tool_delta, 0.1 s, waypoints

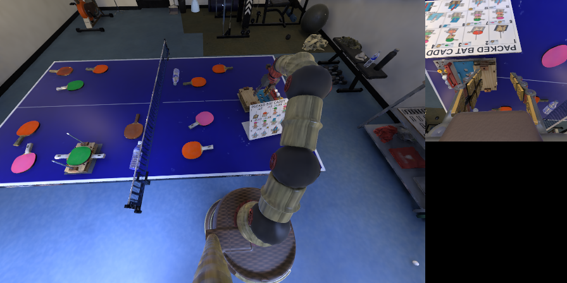R 336 702 787, -7 95 30, -97 0 -22, 68. Base. Head -3 60. Camera 1038, 0 87 49, 100 0 0

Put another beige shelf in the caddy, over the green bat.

R501501497500500499500 B514496500 E499501
